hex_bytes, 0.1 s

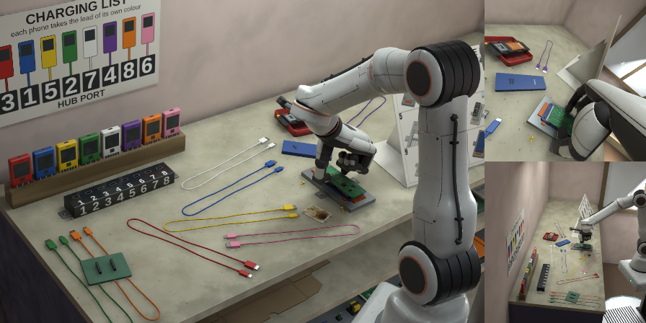R 319 1114 1572, 1 100 0, 79 -1 61, 22, tips 24 36 155, 24 96 157, 9 63 91, -14 59 82, -31 59 75. Camera 1139, 5 57 82, 100 -8 0

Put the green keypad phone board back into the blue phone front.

82A7FB810800800800F2D800800800800800800800800800800800800800800800
